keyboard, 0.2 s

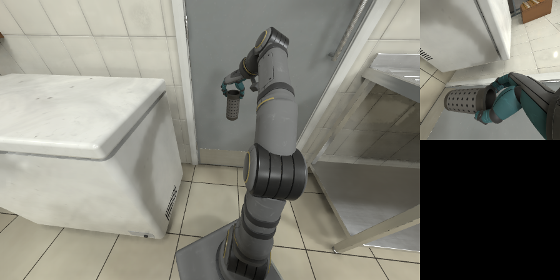R 92 234 536, 20 90 38, -89 0 46, 45, tips 12 10 104, 18 68 105, 4 67 106. Base. Camera 1096, 0 66 75, 100 0 0

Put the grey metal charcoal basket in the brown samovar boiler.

> r17 x14
